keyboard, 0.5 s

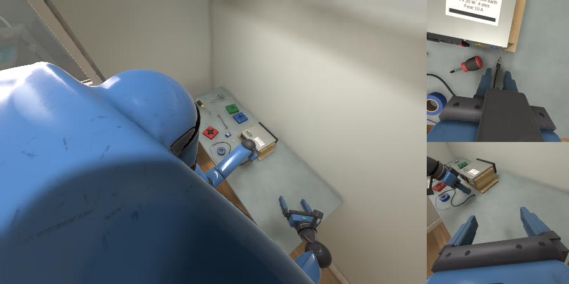R 381 734 136, 10 51 86, 99 3 -13, 94. L 245 839 427, 29 94 19, 53 0 -85, 28. Camera 900, 0 84 55, 100 0 0

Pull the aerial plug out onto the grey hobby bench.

L> a17 r73 s11 i6 l10 z66
